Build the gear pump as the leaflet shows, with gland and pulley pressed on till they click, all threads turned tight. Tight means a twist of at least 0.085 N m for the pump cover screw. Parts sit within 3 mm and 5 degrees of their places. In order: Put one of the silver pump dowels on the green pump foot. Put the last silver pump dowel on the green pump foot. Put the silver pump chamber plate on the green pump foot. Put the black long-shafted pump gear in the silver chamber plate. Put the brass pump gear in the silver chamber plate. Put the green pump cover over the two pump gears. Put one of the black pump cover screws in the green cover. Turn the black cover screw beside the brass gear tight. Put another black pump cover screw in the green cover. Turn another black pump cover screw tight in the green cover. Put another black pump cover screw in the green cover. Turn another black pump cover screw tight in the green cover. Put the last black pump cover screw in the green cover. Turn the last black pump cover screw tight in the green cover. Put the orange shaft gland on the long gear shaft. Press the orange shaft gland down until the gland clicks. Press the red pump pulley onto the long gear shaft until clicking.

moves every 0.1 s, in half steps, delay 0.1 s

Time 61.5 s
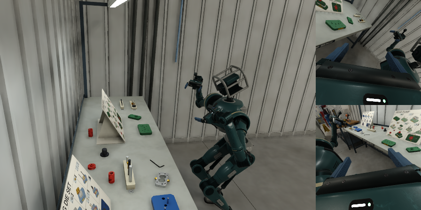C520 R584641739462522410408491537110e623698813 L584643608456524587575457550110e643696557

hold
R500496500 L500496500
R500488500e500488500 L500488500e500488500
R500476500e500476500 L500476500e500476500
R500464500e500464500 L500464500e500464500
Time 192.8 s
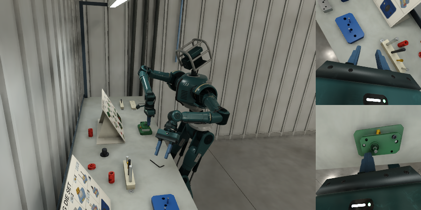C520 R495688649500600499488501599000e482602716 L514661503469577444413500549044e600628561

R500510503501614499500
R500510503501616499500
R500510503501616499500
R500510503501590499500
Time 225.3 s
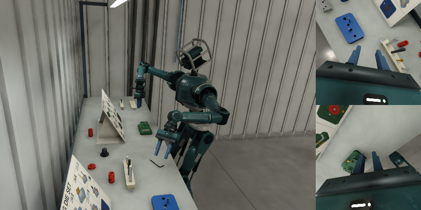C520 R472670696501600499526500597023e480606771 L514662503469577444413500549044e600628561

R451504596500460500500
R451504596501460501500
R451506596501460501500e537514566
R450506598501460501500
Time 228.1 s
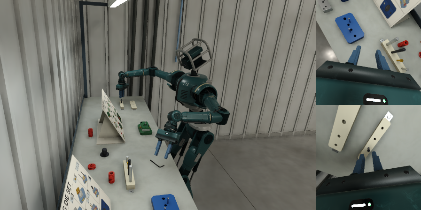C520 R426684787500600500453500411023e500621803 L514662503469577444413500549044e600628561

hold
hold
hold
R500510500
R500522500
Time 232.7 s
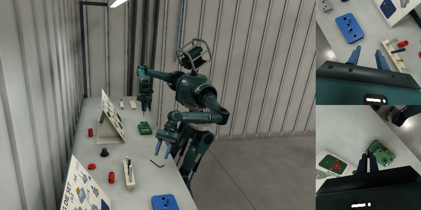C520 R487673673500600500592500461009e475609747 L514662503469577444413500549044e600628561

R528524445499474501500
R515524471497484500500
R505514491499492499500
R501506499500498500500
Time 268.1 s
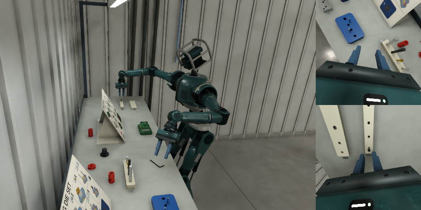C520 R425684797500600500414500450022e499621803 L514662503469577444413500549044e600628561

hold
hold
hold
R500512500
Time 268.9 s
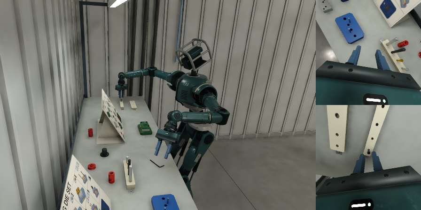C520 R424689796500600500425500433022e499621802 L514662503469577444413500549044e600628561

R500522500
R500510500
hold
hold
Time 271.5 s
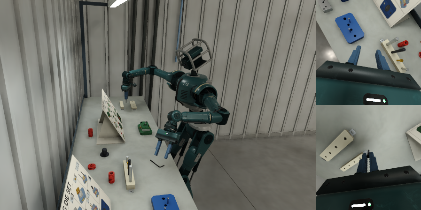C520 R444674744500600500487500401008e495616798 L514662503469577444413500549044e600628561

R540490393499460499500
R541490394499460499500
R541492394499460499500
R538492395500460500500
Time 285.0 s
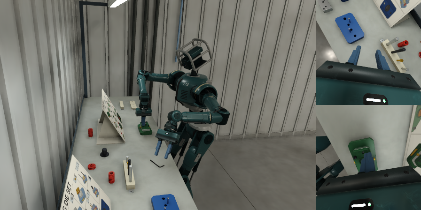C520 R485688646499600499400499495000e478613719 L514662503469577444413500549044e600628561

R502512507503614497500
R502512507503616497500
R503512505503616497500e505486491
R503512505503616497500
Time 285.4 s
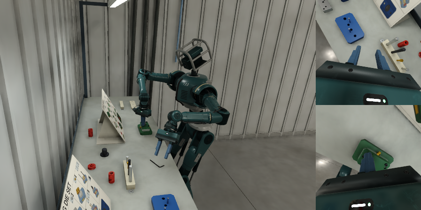C520 R485688646500600499428501569000e479610718 L514662503469577444413500549044e600628561

R503512505503616500500
R503512505504616498500
R503512505503616497500
R503512505501616499500
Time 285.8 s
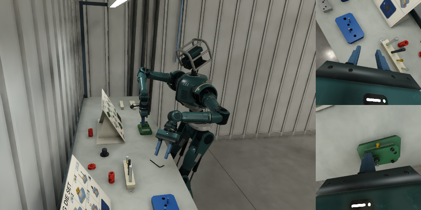C520 R485688646500600499501501600000e480607717 L514662503469577444413500549044e600628561

R502512504501614499500
R503512503503614497500e511482488
R502512504503616497500
R502512504501608499500
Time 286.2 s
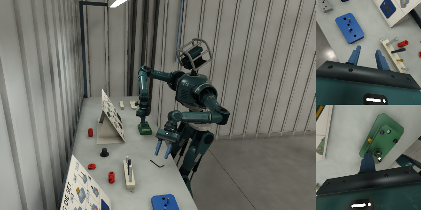C520 R485688647500600499573501568000e482602715 L514662503469577444413500549044e600628561

R500512503501570499500
R500512503
hold
R500512503503502500500
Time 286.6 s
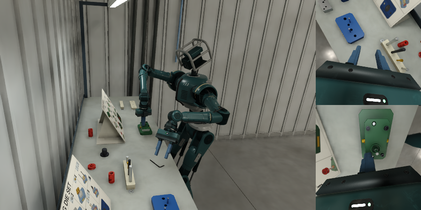C520 R485688647500600499590501543000e483601715 L514661503469577444413500549044e600628561

hold
hold
R500506503
R500500503500494500500
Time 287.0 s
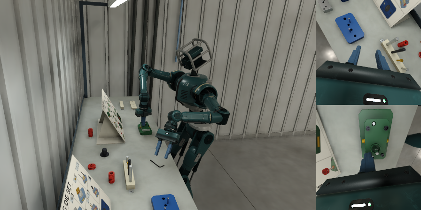C520 R485688647500600500590500543000e483601714 L514662503469577444413500549044e600628561

R500498503500456500500
R501498501500414500500
R500500500500392500500
R499500499500388500500
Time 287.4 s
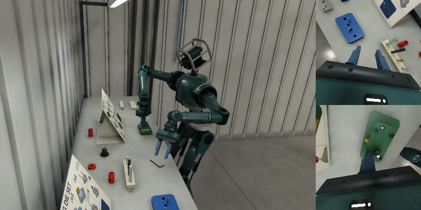C520 R485688647500600500558500582000e482604716 L514661503469577444413500549044e600628561

R499500499500388500500
R500500500499388501500
R500500500499388501500
R500500500499386501500
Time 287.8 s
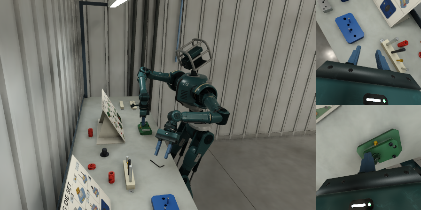C520 R485688647500600500481500598000e480608718 L514662503469577444413500549044e600628561

R500500500500386500500
R500500500500386500500
R500502500500388500500e499508499
R501500499499388501500
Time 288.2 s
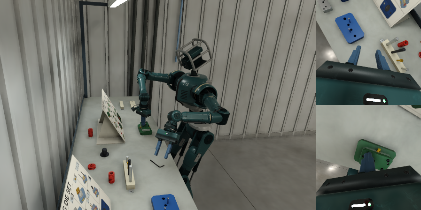C520 R485688647500600500415500553000e479611718 L514662503469577444413500549044e600628561

R501500499499388501500
R500500500499386501500
R499502501500386500500
R500500500500386500500
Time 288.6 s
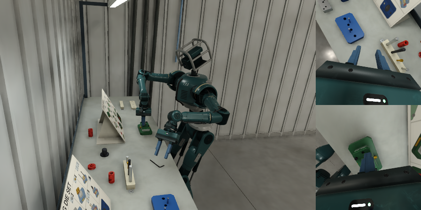C520 R485688647500600500403500474000e478613719 L514662503469577444413500549044e600628561

R500500500500388500500
R500500500499388501500
R500500500499388501500
R500500500500388500500
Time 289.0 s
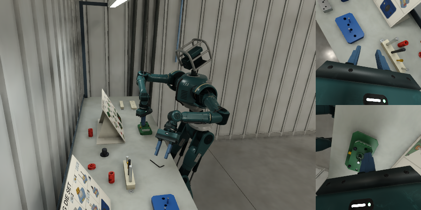C520 R485688647500600500452500412000e477616720 L514662503469577444413500549044e600628561

R500500500500388500500e500502500
R500500500500386500500
R501500499500386503500
R501500499499386501500
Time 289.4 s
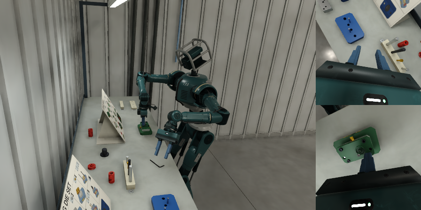C520 R485688647500600500531500405000e477617720 L514662503469577444413500549044e600628561

R500500500500386500500
R499500501500388500500
R500500500500388503500
R500502500499394501500
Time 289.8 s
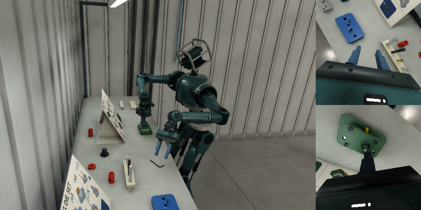C520 R485688647500600500590500457000e477619721 L514662503469577444413500549044e600628561

R500508500500432500500
R499514499500482500500
R500512500500542500500
R500512500501588499500e501498496
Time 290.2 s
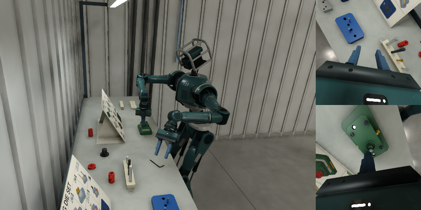C520 R485689647500600499597500474000e477620721 L514661503469577444413500549044e600628561

R500512500501610499500e501494499
R500512500501614499500e503492494
R499512499501616499500e501498499
R497512500501616499500e501500496
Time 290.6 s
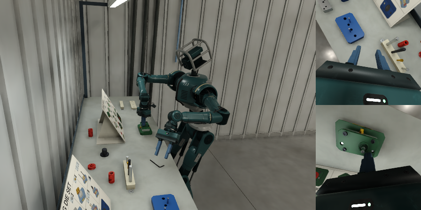C520 R486689647500600500550500413000e477618720 L514662503469577444413500549044e600628561

R497512500500616500500
R499512501500616500500
R497512503501616499500
R497512503501616499500
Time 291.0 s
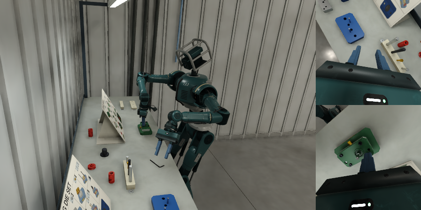C520 R486689646500600499471499404000e477617720 L514662503469577444413500549044e600628561

R497512503501616499500
R499512504501616499500e501492499
R497512506501614499500e501490499
R497512506503616500500e503490497
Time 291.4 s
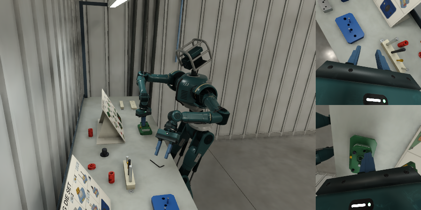C520 R485689646500600499411499455000e478615719 L514661503469577444413500549044e600628561

R499512507504616498500e503494494
R500512506503616497500e501496499
R500512506501616499500e503490497
R502512507503616500500
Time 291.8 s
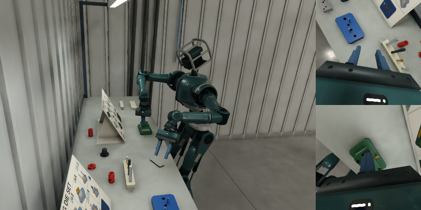C520 R485689646500600498406500535000e478613719 L514662503469577444413500549044e600628561

R502512507504616498500
R502512507503614497500
R503512505503614497500
R503512505503614497500
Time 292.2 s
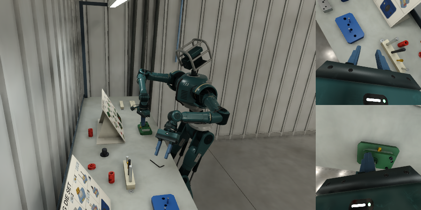C520 R485689646500600499461501592000e479610718 L514662503469577444413500549044e600628561

R503512505501616499500
R503512505501616499500
R504512504503616497500e508484488
R504512504503616497500
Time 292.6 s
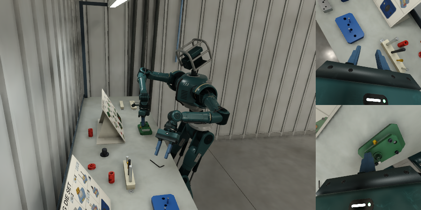C520 R485689646499600499540501591000e480607717 L514661503469577444413500549044e600628561

R503512503503616497500
R503512503503608497500
R503512503501570499500
hold
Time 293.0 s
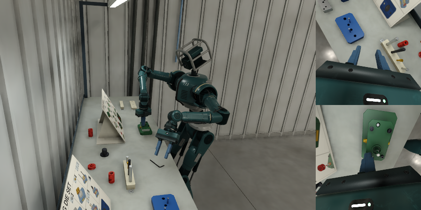C520 R485689647500600499590501545000e482604716 L514661503469577444413500549044e600628561

R501512501501506499500
hold
hold
R501506501
R501500501500494500500
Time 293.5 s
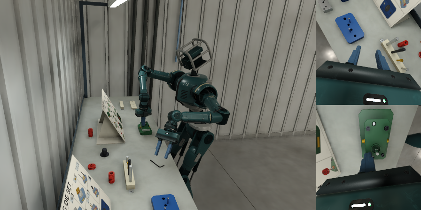C520 R485689647500600500590500543000e482604716 L514661503469577444413500549044e600628561

R501498501500456500500
R501498501500414500500
R500498500500392500500
R500500500500388500500
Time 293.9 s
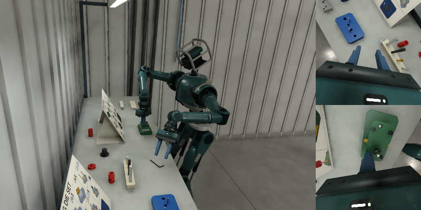C520 R485688647500600500573500568000e481605716 L514662503469577444413500549044e600628561

R500500500500388500500
R500502500499386501500
R500500500499386501500
R500500500499388501500
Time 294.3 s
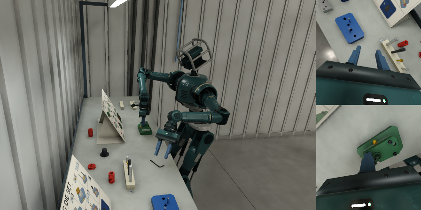C520 R485688647500600500491500600000e479610718 L514662503469577444413500549044e600628561

R500500500500388500500
R500500500500386500500
R500500500500386500500e499508501
R500500500499388501500
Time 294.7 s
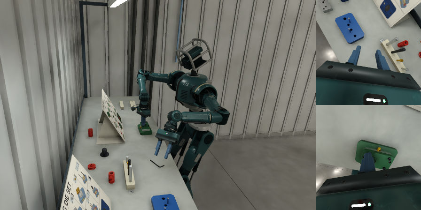C520 R485688647500600500421500562000e478613719 L514662503469577444413500549044e600628561

R500500497499388501500
R500500500499386501500
R500502500500386500500
R500500500500388500500
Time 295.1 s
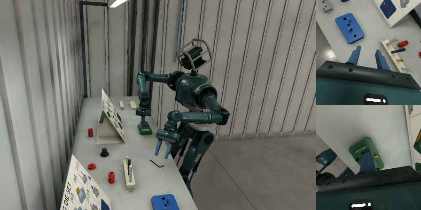C520 R485688647500600500401500485000e478615720 L514662503469577444413500549044e600628561

R499500499500388500500
R500500500499386501500e499504501
R500500500499386501500
R500500500499388501500
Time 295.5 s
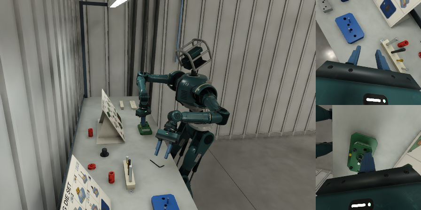C520 R485688647500600500443500418000e477616720 L514662503469577444413500549044e600628561

R500502500501388501500
R500500500501386501500
R501500499500386500500
R500500500500388500500
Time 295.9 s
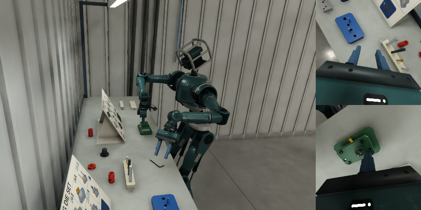C520 R485688647500600500511500401000e477618720 L514662503469577444413500549044e600628561

R500500500500388500500
R500500500499386501500
R500500500499386501500e500498500
R500502500500394500500
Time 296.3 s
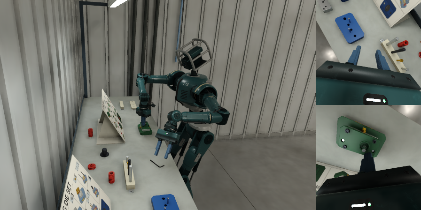C520 R485688647500600500586500448000e477620721 L514662503469577444413500549044e600628561

R500508500500432500500
R500514500500482500500
R500512500500542500500
R500512500501586499500
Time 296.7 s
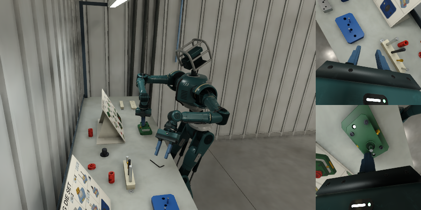C520 R485689647500600499598500481000e477620720 L514661503469577444413500549044e600628561

R500512500501610499500
R500512500501616499500
R500512500500616500500
R499512501501614499500
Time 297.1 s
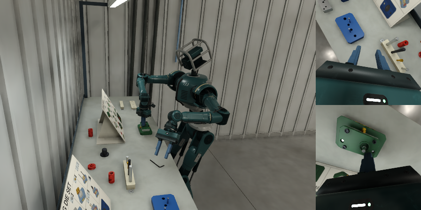C520 R485689647500600500558500419000e477620720 L514661503469577444413500549044e600628561

R499512501501616499500e501492499
R499512501501616499500
R499512501501616499500
R499512501501616499500
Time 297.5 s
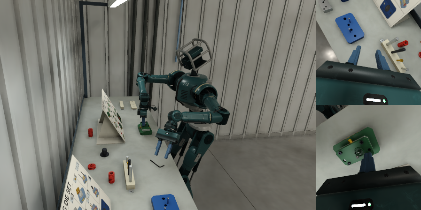C520 R485689646500600500481500402000e477618720 L514661503469577444413500549044e600628561

R499512504501616499500
R499512504501614499500
R499512504501616499500
R499512504503616500500
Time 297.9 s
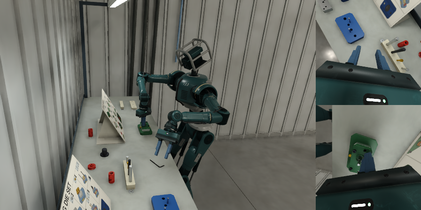C520 R485689646500600499416500446000e477617720 L514662503469577444413500549044e600628561

R499512504503616500500e503490497
R500512506501616499500e503486497
R500512506501616499500e501492499
R500512506503616497500e503494494
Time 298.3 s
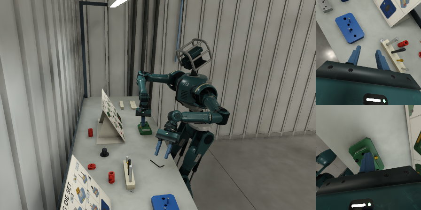C520 R485689646500600499403500525000e478614719 L514662503469577444413500549044e600628561

R502512504503614497500e503496494
R502512504503614500500
R502512504503616500500
R502512504501616499500
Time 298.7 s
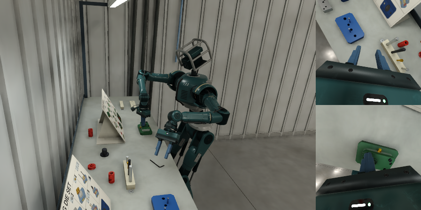C520 R485689646499600499452500588000e479612718 L514662503469577444413500549044e600628561

R502512504501616499500
R502512504503616497500
R502512504503614497500e507486490
R502512504501616499500
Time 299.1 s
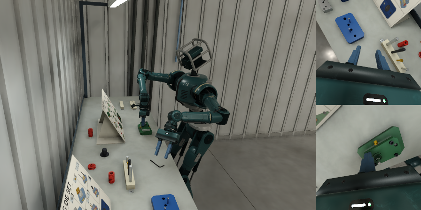C520 R485689646500600499531501595000e480609717 L514662503469577444413500549044e600628561

R502512504501616499500
R502512504501608499500
R502512504501570499500
hold
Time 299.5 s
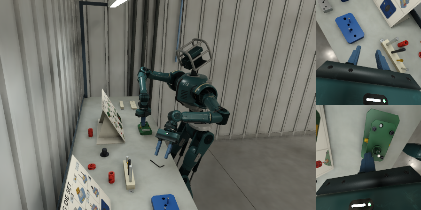C520 R485689646499600499588501548000e481606717 L514662503469577444413500549044e600628561

hold
R500512503501502499500
R500510503
R500504503
R500500503503494500500
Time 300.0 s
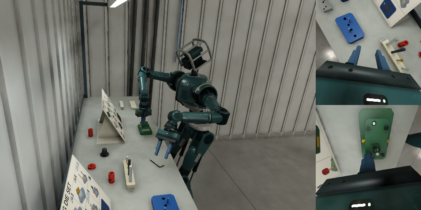C520 R485689646500600499590500543000e481606717 L514662503469577444413500549044e600628561

R500498503501456501500
R501498501500414500500
R501498501500392500500
R500500500500388500500
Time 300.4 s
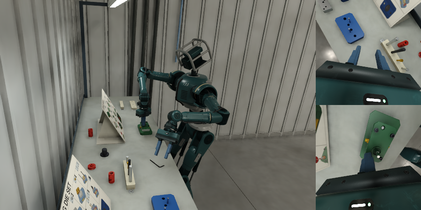C520 R485689647500600500558500581000e480608717 L514661503469577444413500549044e600628561

R500500500500388500500
R499500499499388501500
R500500500499386501500
R500500500499386501500
